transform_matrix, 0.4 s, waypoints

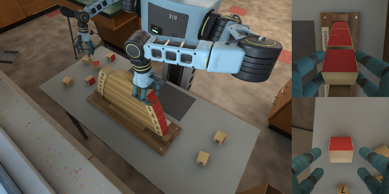R 245 -512 828, 29 8 -95, -28 96 0, 56, tips 18 -36 131, 19 36 131, -19 36 131, -19 -36 131. L 392 117 1003, -1 18 -98, 100 -2 -1, 40, tips 18 27 131, 19 -29 131, -19 -28 131, -19 28 131. Base. Camera 715 360 1520, -48 -38 -79, -61 79 -1
right matrix: -0.915 -0.277 0.293 0.245 -0.264 0.961 0.084 -0.512 -0.305 0.000 -0.952 0.828; gripper: 0.056; thumb: 0.018 -0.036 0.131; index: 0.019 0.036 0.131; middle: -0.019 0.036 0.131; ring: -0.019 -0.036 0.131
left matrix: 0.017 1.000 -0.006 0.392 0.984 -0.016 0.175 0.117 0.175 -0.009 -0.984 1.003; gripper: 0.040; thumb: 0.018 0.027 0.131; index: 0.019 -0.029 0.131; middle: -0.019 -0.028 0.131; ring: -0.019 0.028 0.131
base: 0.000 0.000 0.000

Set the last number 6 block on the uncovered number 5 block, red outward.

right matrix: -0.915 -0.276 0.295 0.256 -0.263 0.961 0.084 -0.506 -0.306 -0.001 -0.952 0.788; gripper: 0.057; thumb: 0.018 -0.036 0.132; middle: -0.019 0.037 0.131; ring: -0.019 -0.037 0.131
left matrix: 0.020 1.000 -0.007 0.393 0.985 -0.018 0.174 0.119 0.174 -0.010 -0.985 0.993; gripper: 0.025; thumb: 0.018 0.025 0.130; index: 0.019 -0.026 0.130; middle: -0.019 -0.025 0.130; ring: -0.019 0.025 0.130
base: 0.000 0.000 0.001
